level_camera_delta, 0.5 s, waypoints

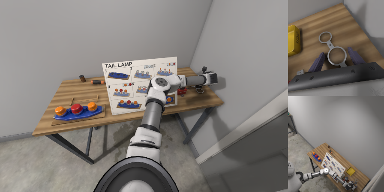R 383 518 653, -2 70 72, 100 0 2, 74. Base. Camera 535, 0 71 70, 100 0 0

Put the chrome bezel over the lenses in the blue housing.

R501489500500500500479 B500500500
